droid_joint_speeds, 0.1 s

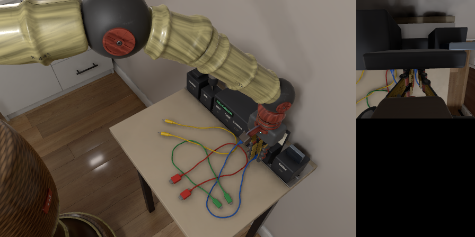R joints -10 64 16 52 1 45 -25, 804 141 53, 4 2 -100, 56 -83 1, 10. Torso joints 330. Camera 541 -320 828, 2 63 -78, 100 -5 -1

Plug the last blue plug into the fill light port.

[0.00, 0.04, -0.03, -0.04, -0.01, 0.06, 0.02, 0.82, 0.000]
